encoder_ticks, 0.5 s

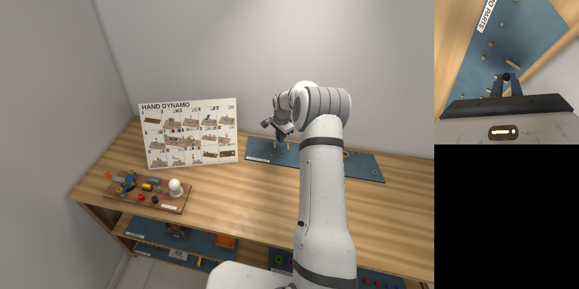R joints -6 52 73 -13 49 -117, 748 32 79, 13 -16 -98, 76 65 0, 16. Torso joints 556. Base. Camera 3 169 730, 69 16 -71, 23 -97 0
1983,2642,2880,1901,2604,721,16,556,0,0,2048

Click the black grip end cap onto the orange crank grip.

1864,2541,3034,1899,2559,749,0,556,0,0,2048
